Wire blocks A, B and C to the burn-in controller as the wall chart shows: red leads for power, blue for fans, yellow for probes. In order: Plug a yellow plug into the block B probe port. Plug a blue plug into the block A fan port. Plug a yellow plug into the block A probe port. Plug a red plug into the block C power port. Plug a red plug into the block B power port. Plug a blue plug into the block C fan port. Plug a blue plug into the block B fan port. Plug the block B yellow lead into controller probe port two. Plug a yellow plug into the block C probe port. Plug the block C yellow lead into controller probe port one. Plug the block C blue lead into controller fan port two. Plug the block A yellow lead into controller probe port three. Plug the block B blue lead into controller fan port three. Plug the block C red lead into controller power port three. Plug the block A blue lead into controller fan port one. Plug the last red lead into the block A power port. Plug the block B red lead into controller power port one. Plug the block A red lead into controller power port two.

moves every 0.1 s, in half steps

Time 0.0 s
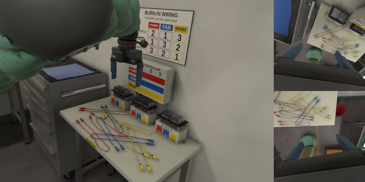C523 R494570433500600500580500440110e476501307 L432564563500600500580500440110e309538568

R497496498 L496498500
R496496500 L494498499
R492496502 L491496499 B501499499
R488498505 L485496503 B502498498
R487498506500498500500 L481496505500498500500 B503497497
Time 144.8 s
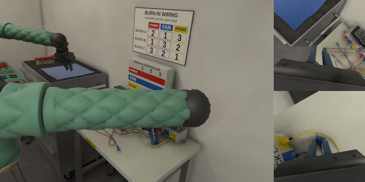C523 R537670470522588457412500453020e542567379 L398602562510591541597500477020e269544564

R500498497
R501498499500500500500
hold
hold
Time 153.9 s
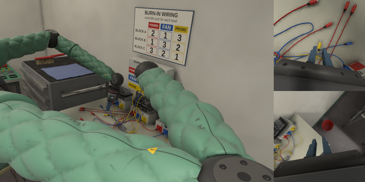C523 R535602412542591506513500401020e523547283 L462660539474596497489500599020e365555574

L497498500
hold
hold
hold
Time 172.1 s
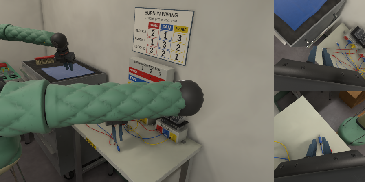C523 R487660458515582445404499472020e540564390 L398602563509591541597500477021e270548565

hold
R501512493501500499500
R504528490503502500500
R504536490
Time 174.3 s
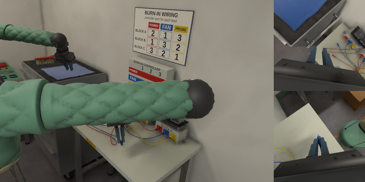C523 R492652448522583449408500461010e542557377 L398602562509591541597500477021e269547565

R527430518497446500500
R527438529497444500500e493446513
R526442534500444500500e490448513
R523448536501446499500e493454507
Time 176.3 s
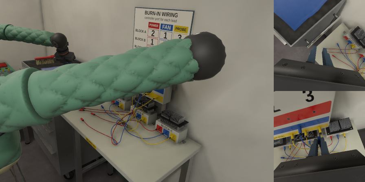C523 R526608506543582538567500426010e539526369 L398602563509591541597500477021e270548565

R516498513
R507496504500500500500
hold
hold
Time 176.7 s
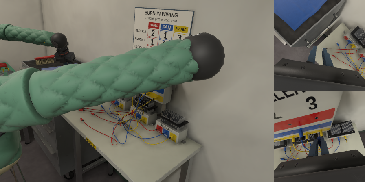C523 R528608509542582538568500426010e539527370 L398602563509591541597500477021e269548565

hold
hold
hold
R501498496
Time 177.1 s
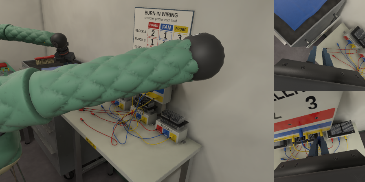C523 R528608509542582538567500426010e539527370 L398602563509591541597500477021e269548565

hold
hold
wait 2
R511498497
R521498495
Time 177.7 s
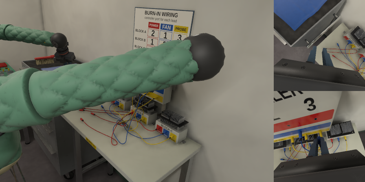C523 R529609508542582538567500426010e539527370 L398602563509591541597500477021e269548565

R523496500
R517496505
R511498508
R511498508
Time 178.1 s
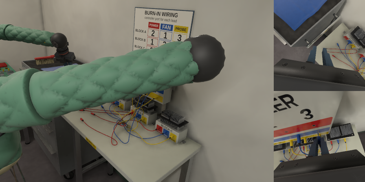C523 R534609510542582538567500426010e539528370 L398602563509591541597500477021e269548565

R511496508
R510496507
R511498505
R514498508
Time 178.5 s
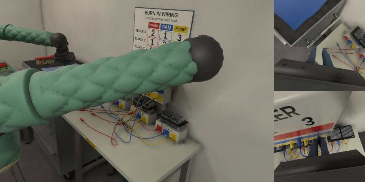C523 R536609512542583538568500426010e539528371 L398602563509591541597500477021e269548565

R517498511
R520496514
R519498512
hold
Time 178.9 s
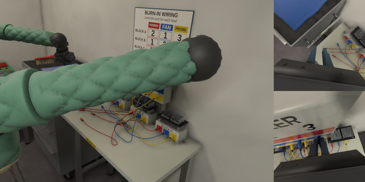C523 R537608513541583537567500426010e539529373 L398602562509591541597500477021e270548565

hold
hold
R507498501
R504498499
R501498496
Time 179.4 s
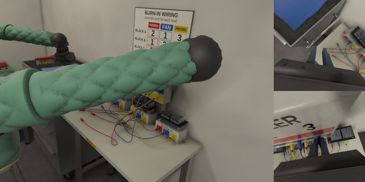C523 R537608513541583538567500426010e539529373 L398602563509591541597500477021e270548565

R499498496
hold
hold
R500498497500498500510
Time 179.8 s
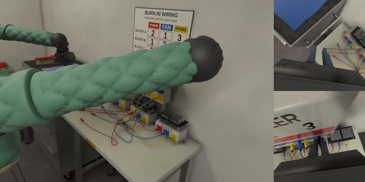C523 R537608513542582538567500426010e539529372 L398602563509591541597500477021e270548565

hold
hold
hold
hold
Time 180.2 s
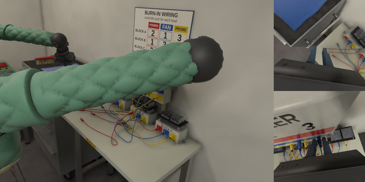C523 R537609513542582538568500427020e539529372 L398602563509591541597500477021e270548565

hold
hold
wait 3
R491478489e496488504 L517504488500492500500
R481456479 L535516478501484499500e573468526
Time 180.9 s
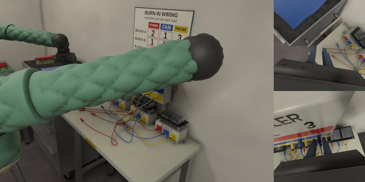C523 R535606512542582538568500427020e539527371 L401603561508591542598500481021e272547566

R471444461501502501500 L550530471503472500500
R465444441501504501500 L557544467503462500500
R469456420499508501500 L559552465503456500500
R476472401497514503500 L557558467504452501500
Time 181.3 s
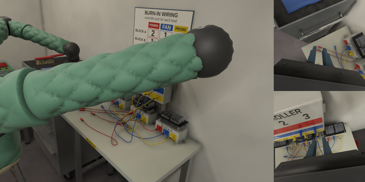C523 R529596498543583537565500424020e538522361 L413614555495590544599500511021e296540574

R484488393496518504500e500494434 L553560468504452501500
R491494391496518504500e499498429 L552560467504454499500
R497498388496520504500e499506424 L552564467504454499500
R503502385496520504500e499516421 L550568468504454501500
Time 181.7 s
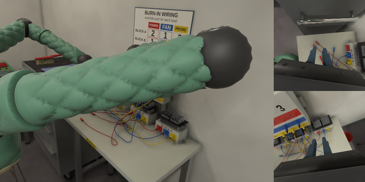C523 R527595476545585529554500416020e537521343 L424628549479588542590500544021e324541578

R507504387496520504500e496518421 L548568468503454503500
R508506388497522506500e493522418 L548572468501454501500
R508508388496522507500e492528414 L546576470503456500500
R510508392497522506500e489530417 L541576473503460500500
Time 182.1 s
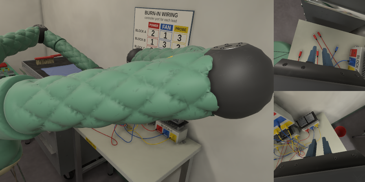C523 R530597452545587520540500409020e535525323 L435644543465587535570500571021e346549578

R510510390497522506500e485532413 L534578477501466501500
R511510391497522506500 L525570483501474501500
R511508391497522506500 L514554488500484500500
R511510397497522506500 L504534496
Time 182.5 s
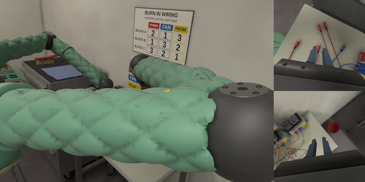C523 R533599429544589512525501403020e530534301 L440658539458586529557500582021e359559576

R509510405497520506500 L500518500
R509510419496518504500e477530441 L497506500501500499500
R508508440497512503500 Le511502497
R506502459499508501500
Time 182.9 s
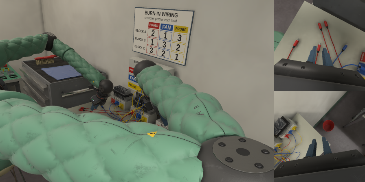C523 R535602413542590507514501401020e524542285 L440660539459586529557500582021e360560576

R503500480499506501500
hold
hold
hold
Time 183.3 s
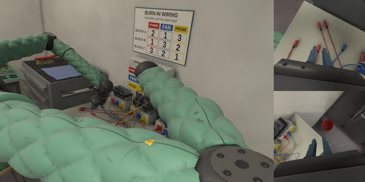C523 R535602412542591505512500401020e523544283 L440660539459586529557500582021e360560576

hold
hold
L497498500
R496496501 L496500501
hold
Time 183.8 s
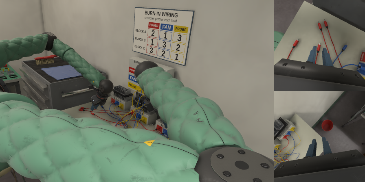C523 R535602411542591505512500401020e523544283 L440660539459586529557500582021e360560576

hold
hold
hold
L494512503
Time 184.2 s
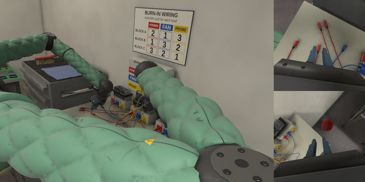C523 R535602412542591505512500401020e523544283 L439660539459586529557500582021e360560576

L490528507499502499500
L490536507
R496496501 L492536506500502500500
L494528503
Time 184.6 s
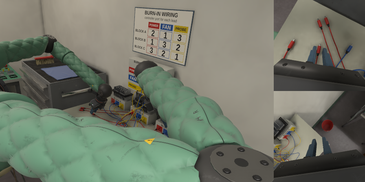C523 R535602412542591505512500401020e523544283 L438668541459586530558500581021e359564576

L497518500
hold
hold
L497498500500500500479
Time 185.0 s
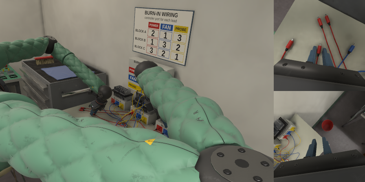C523 R535602412542591505512500401020e523544283 L438670541459586530558500581021e360565576

hold
hold
hold
hold
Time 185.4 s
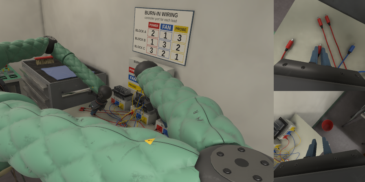C523 R535602412542591505512500401020e523544283 L438670541459586530558500581011e360566576

hold
L490478504
L479456513e477472506
L458442529
